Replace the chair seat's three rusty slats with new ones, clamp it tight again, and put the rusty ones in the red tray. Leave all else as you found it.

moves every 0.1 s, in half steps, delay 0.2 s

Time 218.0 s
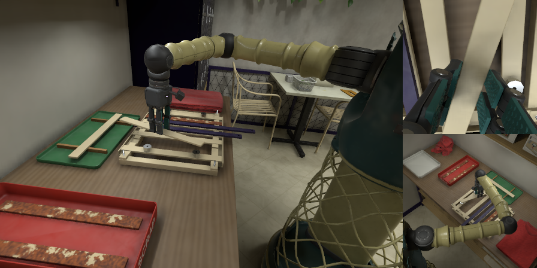C529 R469588420499600501460500408031e532527522

R545520491499464498500
R530528494499478498500
R519532497500490500500
R512520497500496500500
hold
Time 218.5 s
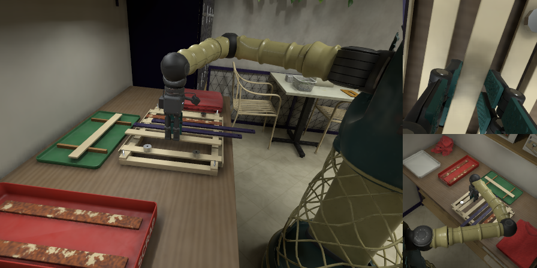C529 R481593417500600500490500400031e535528525

hold
hold
hold
hold
R500496500
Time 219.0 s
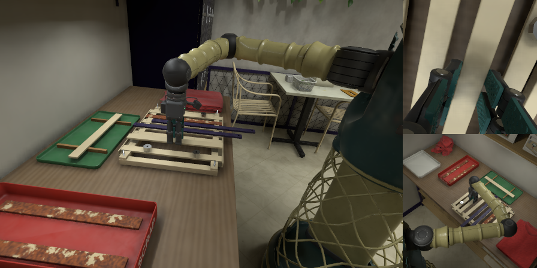C529 R483596417500600500492500400031e535528525

hold
hold
hold
R501496497
hold
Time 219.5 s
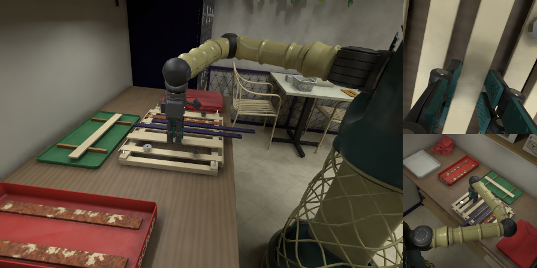C529 R482596417500600500492500400031e535528525

R502498496497500502500
R502502496489500505500
R502506499483500507500
R500506500482500505500
R504504499485500503500
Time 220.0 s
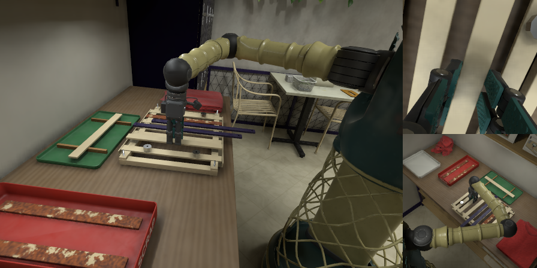C529 R482596416497600495492494400031e537529528

R509502499
R511502498
R505504497501500497500
R503504501499500496500
R502502506
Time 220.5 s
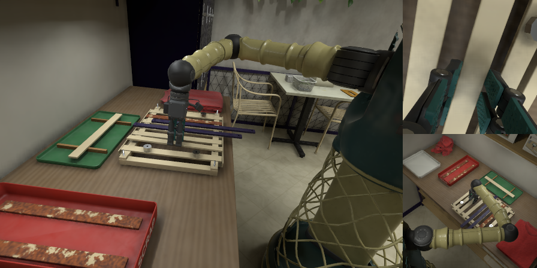C529 R483598416496599486492486401031e540529531

R500500507504500499500
R501500502513500498500
R499504496521500498500
R500506493519500499500
R501502494512500499500
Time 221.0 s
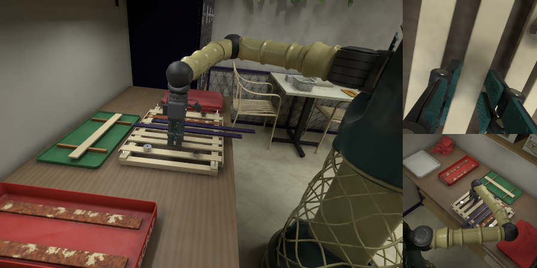C529 R483599417498600492492492401031e537529528

hold
R502498499503500501500
hold
hold
R501498497500500500515
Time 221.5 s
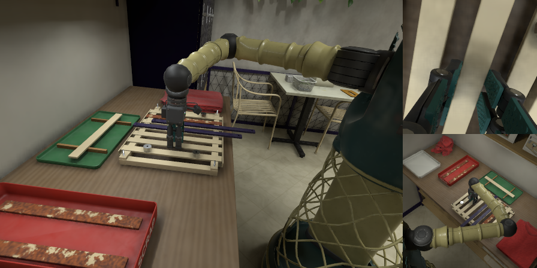C529 R483600417499600500492500400031e534528525

R502498499500500500511
hold
R500496500500502500500
R500486500
R502472499
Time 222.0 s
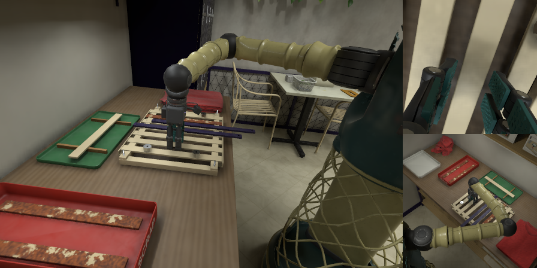C529 R483600416499600500491500400042e534528525

R503462505
R504460517500500500503
R504470541
R504480567
R507490589e560506561
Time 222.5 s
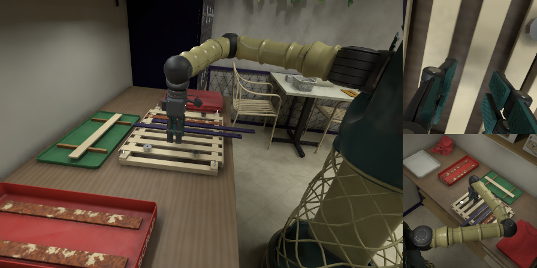C529 R483592419499600500491500400045e538528529

R510496600e569504562
R509500603e573502562
R509500603
R511498601
R510498600
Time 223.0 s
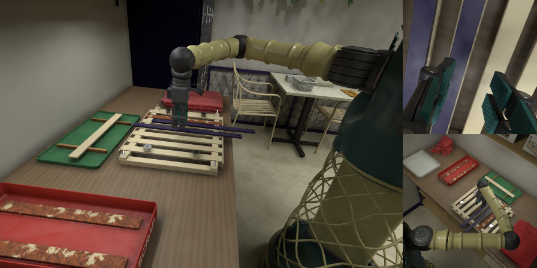C529 R484591441499600500491500400045e552529542

R510502593502500499500
R508506579
R504514553
R504520531
R503516512
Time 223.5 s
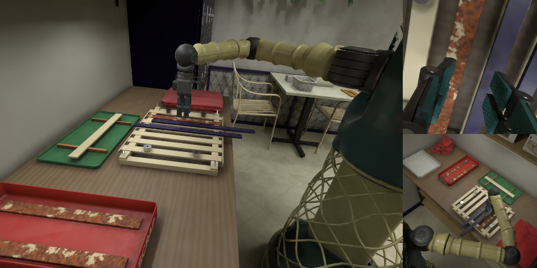C529 R486592467500600500491500400045e571531553

hold
hold
hold
hold
hold
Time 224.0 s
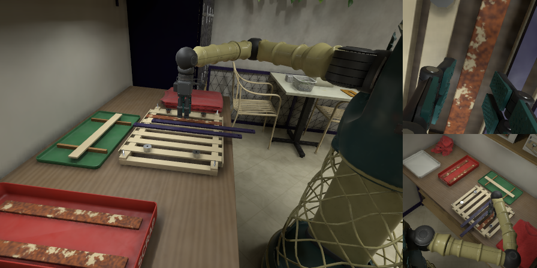C529 R487595472500600500491500400045e574532555

R504498495
R504498495
R504498495
hold
hold
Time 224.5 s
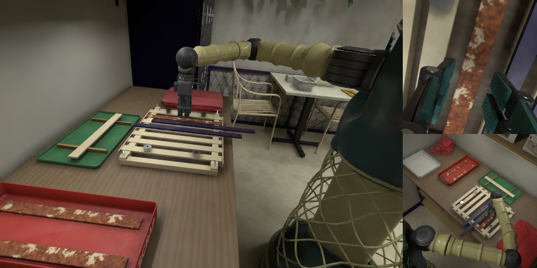C529 R487595471500600500491500400045e574532555

hold
R499518498500498500497
R497532499
R498534501500498500500
R498526501
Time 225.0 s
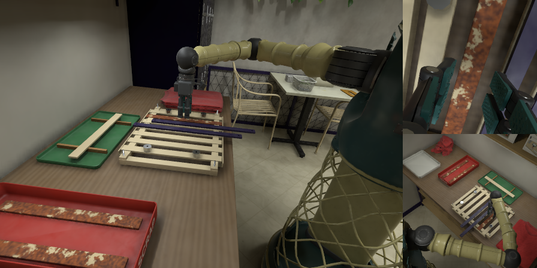C529 R487596471500600500491500400043e574532555

R501516502
hold
hold
R500500500500500500480
hold
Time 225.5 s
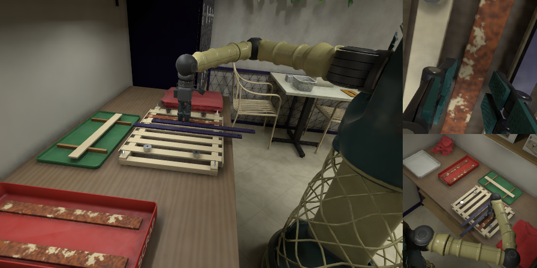C529 R487601471500600500492500400042e573532555

hold
hold
hold
hold
R501486497
R501472497e500496500
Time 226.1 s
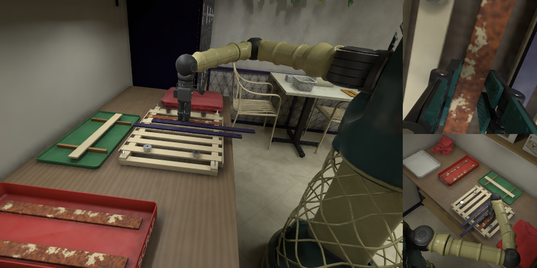C529 R487601471500600500492500400031e573532555

R501458494e501492502
R500454490
R491458470
R482470445
R472482420
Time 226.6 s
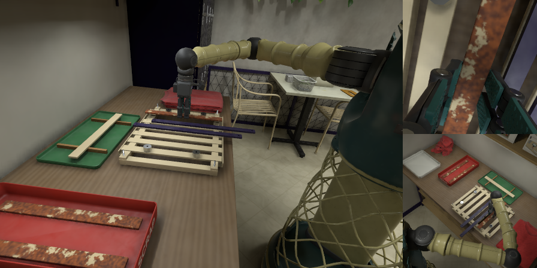C529 R486593470500600500492500400031e571531554

R465490405500500500500
R463492399
R465494398
R463494399
R463492399
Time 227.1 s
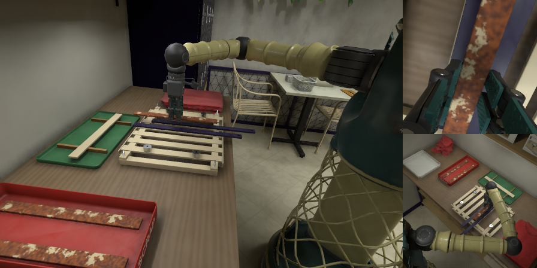C529 R478590451500600500492500400031e554530543

R462492400
R462494400
R462496400
R463498402
R462498405e444498424
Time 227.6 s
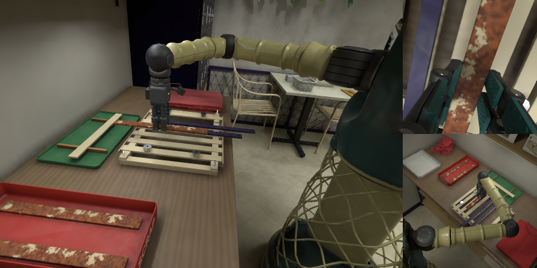C529 R466588421501600500492500400031e530526519

R461500403e447502422
R459502404
R458502405
R457502408
R457502408
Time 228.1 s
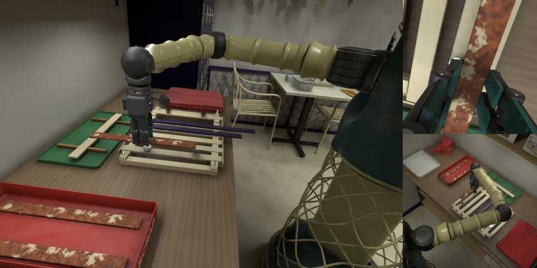C529 R457588397501600501492501400031e517525501

R456504409
R456506407
R459502404
R463500402499502503500e476510400
R463500402
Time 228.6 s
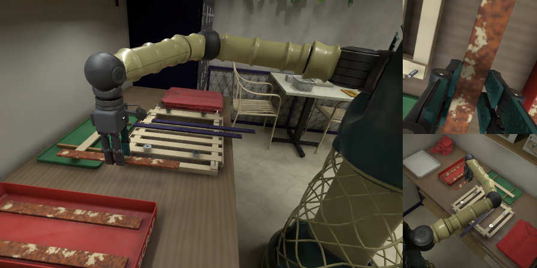C529 R444589369501600500492500400031e505523469

R461504403
R459502404
R460504406
R464504411
R469504422
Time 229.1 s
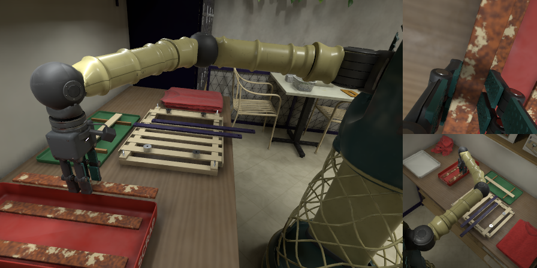C529 R434590342501600500491500400031e501525439

R477510445
R485514467
R493510486
R498502497
hold
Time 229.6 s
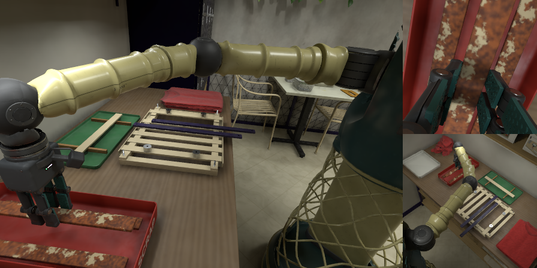C529 R427593326500600500491500400031e502527420

hold
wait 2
R499496503
R498496504
hold
R503498501
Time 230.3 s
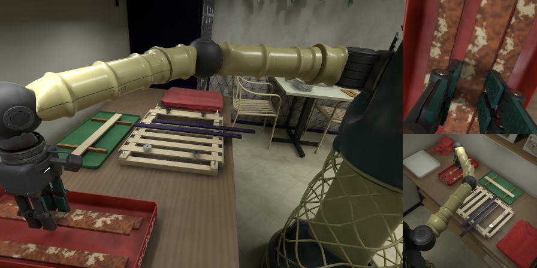C529 R427594326500600500491500400031e502527420

hold
hold
R502508499
R503526501
R503542501
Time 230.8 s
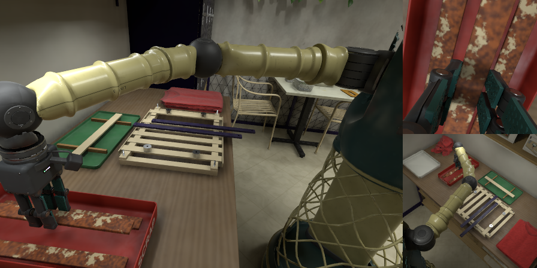C529 R427594327500600500491500400031e502527421

R503548501
R503540501
R502528499
R503516501
hold
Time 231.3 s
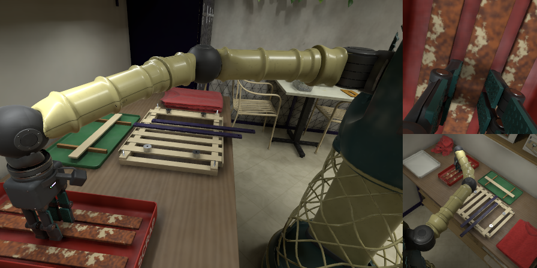C529 R427605327500600500491500400031e502532420

R500498500
R500498500
R500498500500500500515
R500500500500500500506
hold
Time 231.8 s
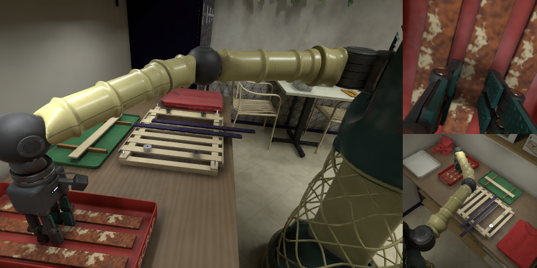C529 R427606327500600500491500400034e502533420

hold
hold
R503488501
R502476499e499498503
R502458499
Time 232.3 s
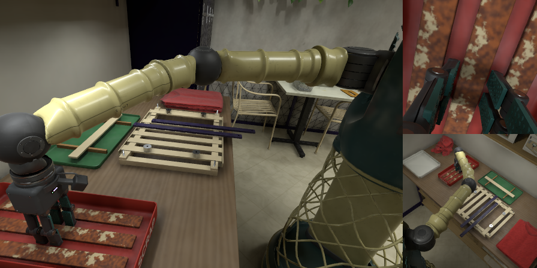C529 R427606327500600500491500400037e502533420

R502446499
R500442507500504500500
R499450520500508500507
R493462543500516500500
R488476568500528500500
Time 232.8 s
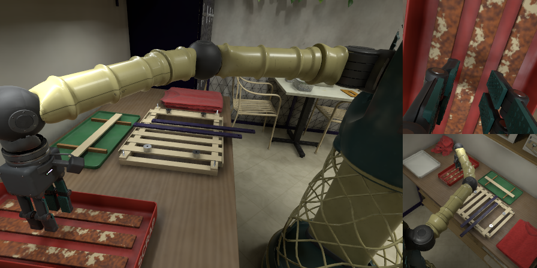C529 R427594328500600500489500401037e502529422

R485488585500536500500
R485492588500538500500
R485492585501538497500
R485492585501536497500
R485492585500536500500
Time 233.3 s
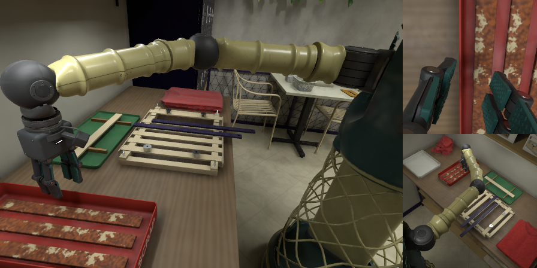C529 R422589350500600500458500409044e501525442

R485494588500538500500
R485494588500538500500e509502567
R486496587500538500500e510504565
R486496587500536500500e511502563
R485496588502536499500e510504554
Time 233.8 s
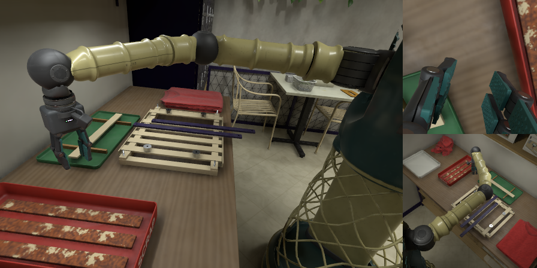C529 R418588374499600499429499429044e503525460

R485500588502538499500e510502551
R486504587500538500500
R485502585500536500500
R486502587500536500500
R485502585500536500500
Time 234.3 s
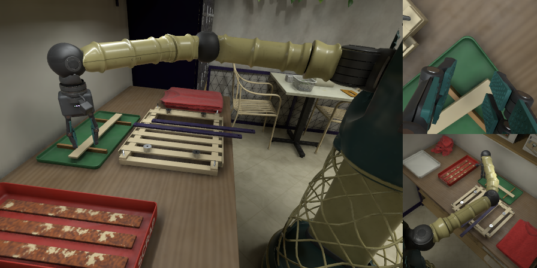C529 R414589398500600500409500458044e506525475

R485502588501538502500
R485502585501538502500
R487504584502538499500
R488508583502536499500
R488512576500532500500
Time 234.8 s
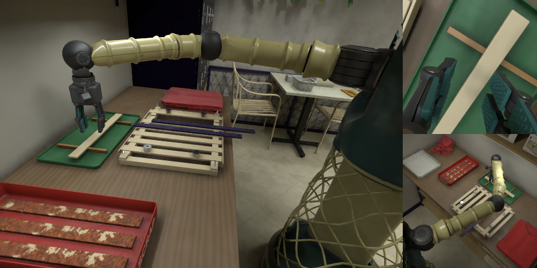C529 R409590421500600500400500492044e510525487

R492520559501524502500
R499528530501512502500
R503522508e501516502
R505506497
hold
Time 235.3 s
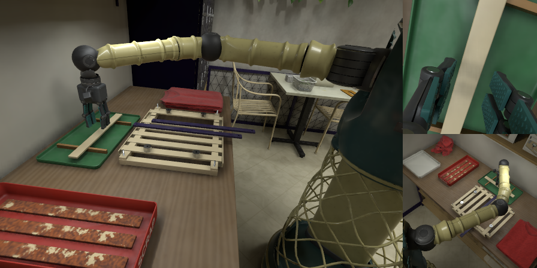C529 R406597435500600500400500510044e513527492

hold
R509494492
hold
hold
R509496492
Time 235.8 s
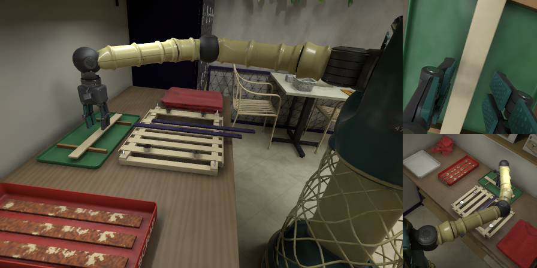C529 R406597435500600500400500509044e513526493

R510496490
R508498490
hold
hold
hold
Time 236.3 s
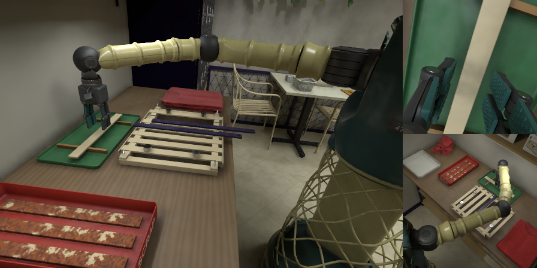C529 R407596433499600500400499509044e513526493

R501516502
R501532502
R502536499
R502528499
hold
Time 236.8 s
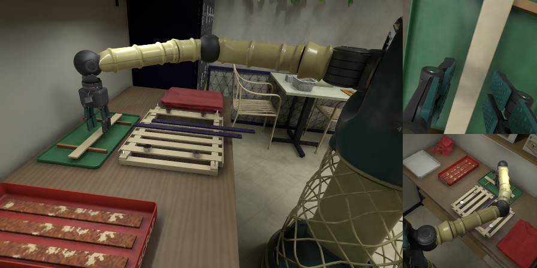C529 R407600433500600500400500509044e513528493

R501504502
hold
R502502499500498500478
hold
hold
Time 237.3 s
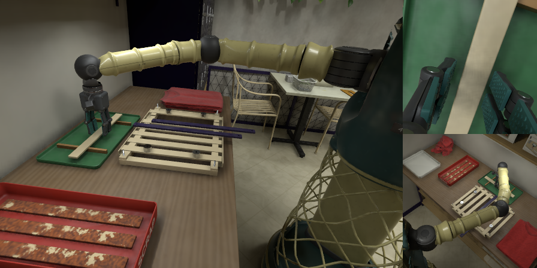C529 R407602433500600500400500509044e513528492

hold
hold
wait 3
R499502503
R499504506
R499506506
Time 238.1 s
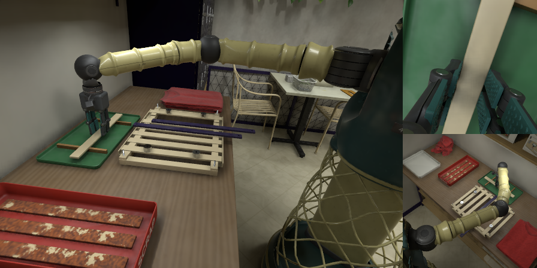C529 R407602433500600500400500508031e513528492

hold
hold
R501492502
R501478502
R501460502
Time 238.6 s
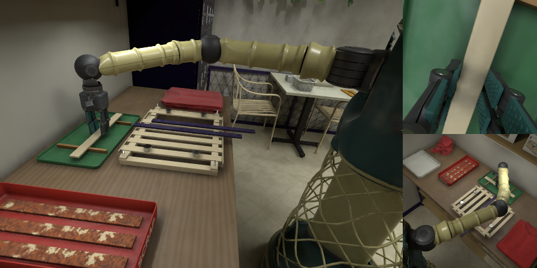C529 R407602434500600500400500508031e513528492

R506448501500502500500
R521448505500510500500
R539460512500518500500
R557472520500526500500
R566482523500532500500
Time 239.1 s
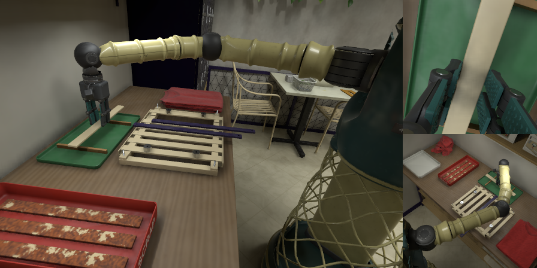C529 R410591436499600500401499516031e516525498

R567488524499536498500
R567490524501536497500
R569490523501536497500
R572490524500536500500
R570492525500536500500
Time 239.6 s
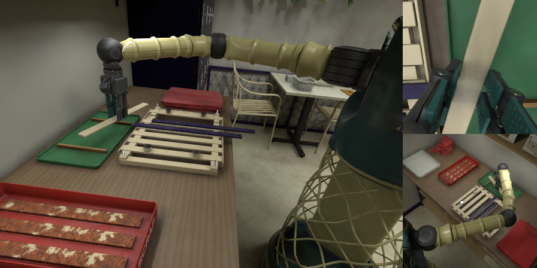C529 R425589443499600500410499543031e524525511

R568494526499536498500
R567494524501536497500
R567496524501536497500
R567498524499536498500
R568500526499536498500
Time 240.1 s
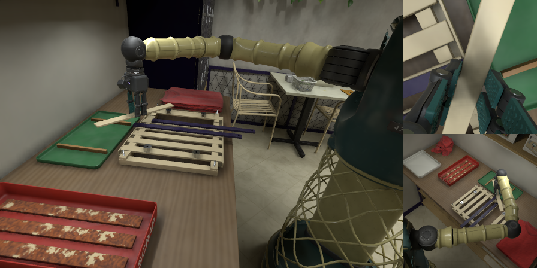C529 R444587452499600500432499573031e538528529

R567500527501534497500
R566502526501534497500
R566504526499536498500e550504541
R565506528500536500500e552500542
R566506530502536499500
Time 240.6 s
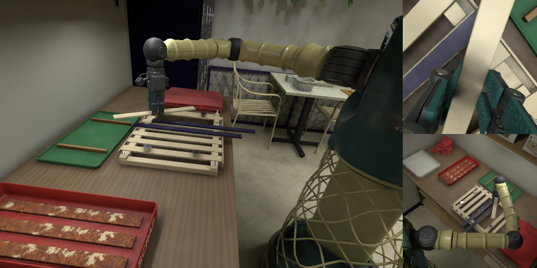C529 R460588459499600500457500590031e549530539

R565506528501536497500
R562504528499536498500
R562508528499534498500
R561514526499532498500
R555522523499530498500
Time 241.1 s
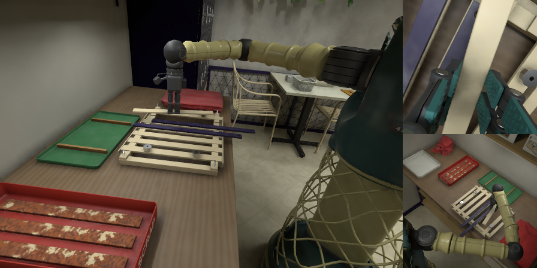C529 R477589467499600500490500599031e563531549

R536530517501520497500
R516532509
R504522502e505496504
R501510502500500500500e500494500
R499502503
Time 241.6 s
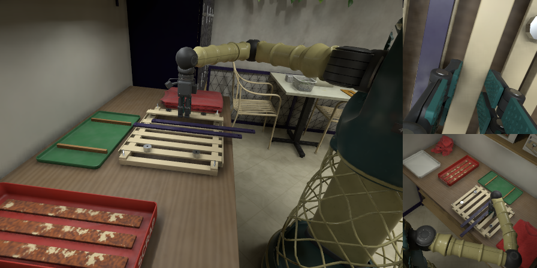C529 R487596471500600500508500600031e574533555

hold
hold
hold
R498502501
R497502502
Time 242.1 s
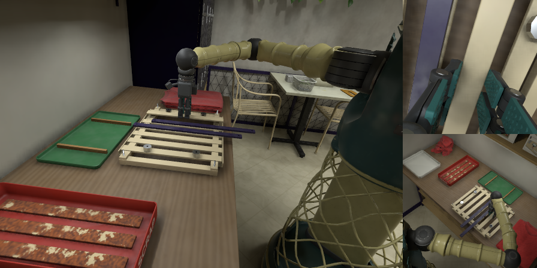C529 R487596472500600500508500600031e574532555

hold
hold
R502500499
hold
R502498496503500501500
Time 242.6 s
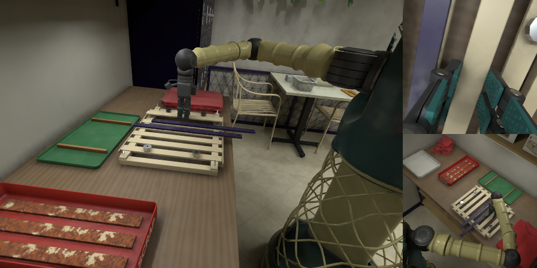C529 R486597472500600500508500600031e574532555

R501500494511500498500
R501504494518500495500
R502508496521500495500
R502506496515500497500
R498500497
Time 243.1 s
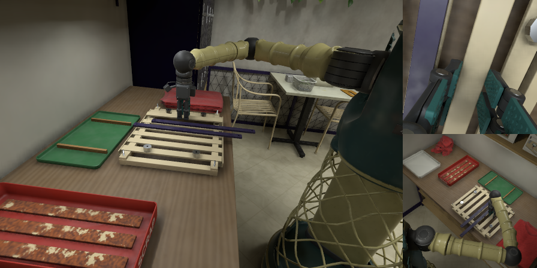C529 R486598472502600509508491599031e570531553

R496500498503500501500
R499504498502500503500
R499506496502500506500
R500504493
R500502493496500501500
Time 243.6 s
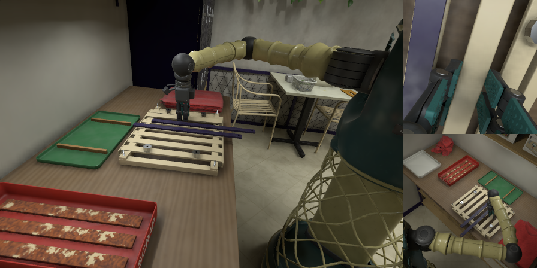C529 R486599472502599514508485599031e566530551

R501504497487500502500
R501506502479500502500
R502506503481500501500
R501504504487500502500
R501502502
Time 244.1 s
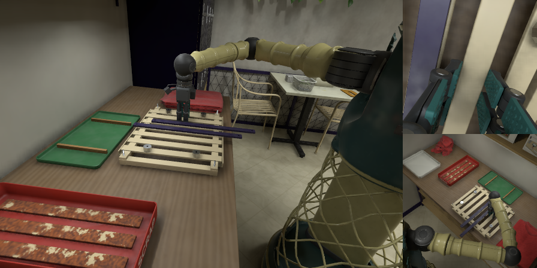C529 R486600471500600504508496600031e570531553

hold
hold
R502502499500500500515
R502502499500500500511
hold
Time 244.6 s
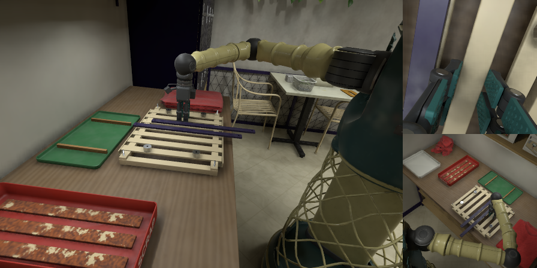C529 R486601471500600500508500600031e573532554

R502500499
R502488499500502500500
R502474499
R502464496
R504462488500500500496
